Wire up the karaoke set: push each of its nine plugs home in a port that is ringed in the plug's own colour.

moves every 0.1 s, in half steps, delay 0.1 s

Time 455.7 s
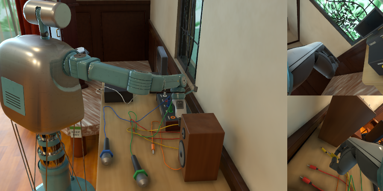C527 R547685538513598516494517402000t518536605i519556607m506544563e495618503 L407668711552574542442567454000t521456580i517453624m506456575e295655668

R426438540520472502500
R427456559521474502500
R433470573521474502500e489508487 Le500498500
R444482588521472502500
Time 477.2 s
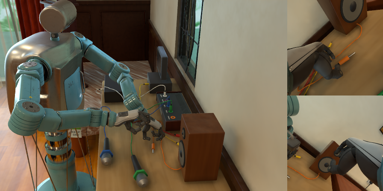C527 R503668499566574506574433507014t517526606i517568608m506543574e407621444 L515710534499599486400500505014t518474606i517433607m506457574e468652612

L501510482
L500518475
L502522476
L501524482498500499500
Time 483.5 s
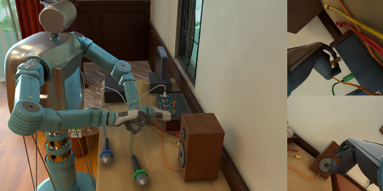C527 R503668499567574506574433507014t517526606i517568608m506543574e407621444 L544693577566513574425505566002t517466606i522443608m506455563e470651616

L495524502t504482490i503518487
L493526501e488520498
L493524501e487522500
L493524501e487522500
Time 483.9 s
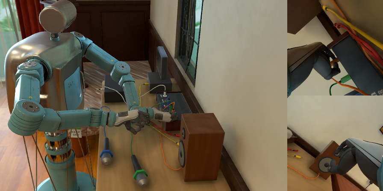C527 R503668499566574506574433507014t517526606i517568608m506543574e407621444 L544695577566513574425505566002t516465606i518442607m506455563e469653616

L493524501e488520498
L493524501e488518498
L493524501t505482490i504518489
hold
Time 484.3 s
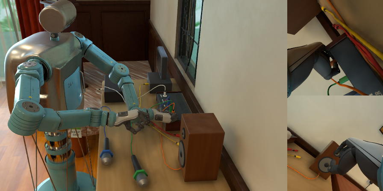C527 R503668499567574506574433507014t517526606i517568608m506543574e407621444 L544697578566513574425506566001t515465606i518442607m506455563e467655615

hold
Rt504502501i499503502m500500501
Rt525514503i499517509m499499515
Rt543533496i501544508m497529545
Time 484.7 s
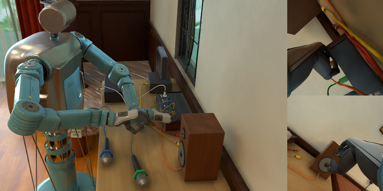C527 R503668499567574506574433507014t520528607i517570610m506543575e407621444 L544697577566513574425506566001t514465606i518442608m506455563e467656615

Rt543549482i504560494m497581543
Rt521556470i510554480m499601513
Rt496549468i509531480m501575485
Rt490528480i506512489
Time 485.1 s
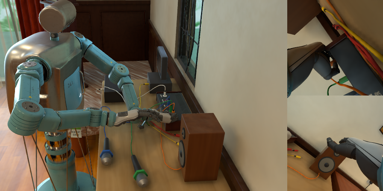C527 R503668499567574506574433507036t570584587i523637604m503632619e407621444 L544697577566513574425506566001t514465606i518442608m506455563e467656616

Rt493511491i501500501m500507494
Rt498493506i494477519m499481511
Rt494478514i490445530m499433515
Rt483465514i493421522m501405483
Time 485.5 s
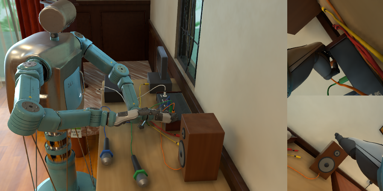C527 R503668499567574506574433507010t558594582i520618618m503619623e407621444 L544697577566513574425506566001t514465606i518442608m506455563e467656616

Rt470457503i498430506m503424457
Rt471464494i501460497m502466458
Rt479477493i500485497m501493480
Rt489488497i500496499m500498493
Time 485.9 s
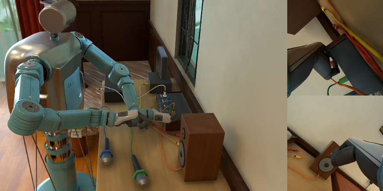C527 R503668499567574506574433507000t529552584i518551625m506544581e407621444 L544697577566513574425506566001t514465606i518442608m506455563e467656616

Rt497497499i500497499m500500495
Rt498498499m500500496 L495518502t503491495i502510494
Ri500499500 L496512500t500501500i500501500
Ri500498500 L498504499i500499500
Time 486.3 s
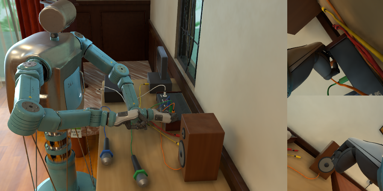C527 R503668499567574506574433507000t521545581i517548625m506544574e407621444 L544697577566513574425505566003t514465606i518441609m506455563e467656616

Ri500499500 L501498498t500502500
L501492498t500502500i500499499
Lt500503500i500498499
L497494494t501508501i499492499m500501504
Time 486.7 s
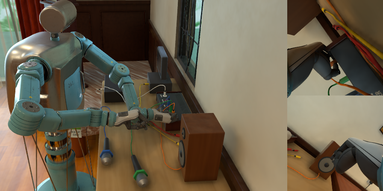C527 R503668499566574506574433507000t521544581i517548625m506544574e407621444 L544697577566513574425504566006t514468606i518439608m506455563e468655616

L489496487t502507502i499493500m500500506
L480492478498500499500t502503500i499496500m500500506e491510491
L473488470495498497500t502500499m500500506e486516488
L471484469484494496500t501498499i500502500m500501506e484514483
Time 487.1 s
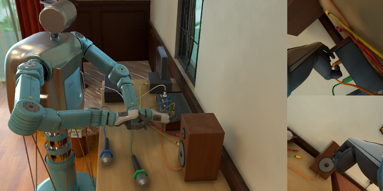C527 R503668499567574506574433507000t521544581i517548625m506544574e407621444 L541695574566513574425505566015t516474607i517433608m506455569e467656615

L473480470469490490500t502496499i501504499m500501502
L475476471457488486500t501499500i500501500m500501502
L475476471452486483500t501496499i501504499m500500499
L475474471452486483500t500500501i500499500m500500501
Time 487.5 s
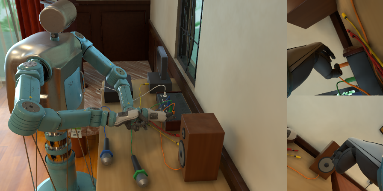C527 R503668499567574506574433507000t521544581i517548625m506544574e407621444 L536691567563526573422525557011t517472606i518435608m506457573e464658611

L478470474454486484500i500499500
L478466477454486484500
L479466480454486484500t500501500
L479466480454486484500
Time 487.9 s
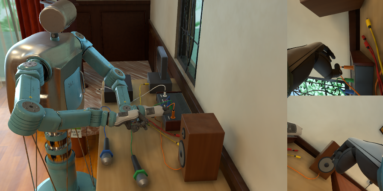C527 R503668499566574506574433507000t521544581i517548625m506544574e407621444 L531685562559544567422551536011t517471607i518434607m506457574e462658607

L478464481454486484500
L474466486451486485500e498496487
L469468490452486483500e506490494
L466476500454484484500e505496503
